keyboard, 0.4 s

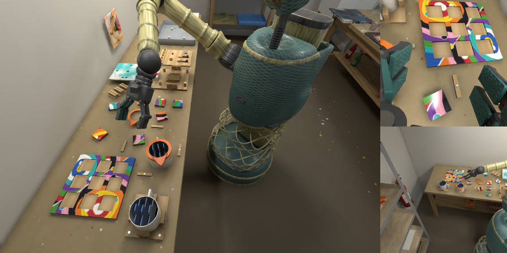R -221 518 464, -32 70 -63, -89 0 45, 85. Base. Camera 682, 0 76 65, 100 -1 0

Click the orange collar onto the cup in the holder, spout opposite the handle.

> a18 f20 w88 i1 e7 z23
